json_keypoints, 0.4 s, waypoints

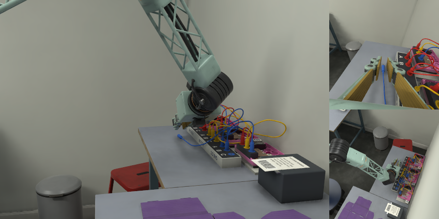R 843 534 61, -6 86 -51, 100 6 0, 20. Base. Camera 550 -659 385, 19 96 -21, 98 -19 0
{"arm": {"points": [849.2, 430.3, 121.7, 822.8, 532.4, 61.0, 862.3, 534.8, 60.9]}, "base": [0.0, 0.0, 0.000]}

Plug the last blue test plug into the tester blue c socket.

{"arm": {"points": [850.5, 431.6, 84.7, 824.5, 534.3, 25.1, 864.0, 536.7, 25.1]}, "base": [-0.1, 0.1, 0.000]}
